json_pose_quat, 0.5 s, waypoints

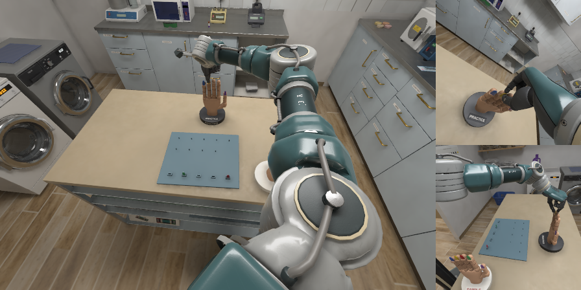R 641 -572 249, 6 -8 -99, 57 -82 10, 0, tips 15 37 124, 16 58 125, 6 45 63, -10 43 56, -22 42 51. Base. Camera 105 -61 715, 41 -44 -80, -73 -68 0
{"arm": {"position": [0.641, -0.572, 0.249], "rotation": [0.048, 0.953, 0.298, 0.016], "gripper": 0.000, "thumb": [0.015, 0.037, 0.124], "index": [0.016, 0.058, 0.125], "middle": [0.006, 0.045, 0.063], "ring": [-0.010, 0.043, 0.056], "little": [-0.022, 0.042, 0.051]}, "base": [0.000, 0.000, 0.000]}

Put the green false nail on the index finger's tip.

{"arm": {"gripper": 0.003, "thumb": [0.015, 0.033, 0.124], "index": [0.015, 0.060, 0.125], "middle": [0.007, 0.043, 0.073], "ring": [-0.010, 0.041, 0.064], "little": [-0.021, 0.040, 0.058]}}
